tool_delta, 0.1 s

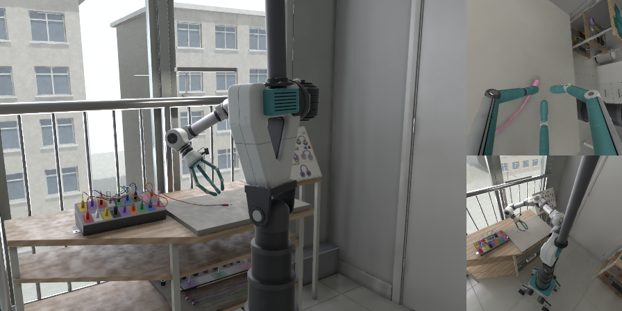R -68 446 1586, 62 75 -26, 3 -34 -94, 26, tips 0 -19 200, 17 10 200, -16 9 200. Base. Camera 533, 0 18 98, 100 1 0

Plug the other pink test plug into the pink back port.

R500499507515509482501t500500500i500500500m500500500
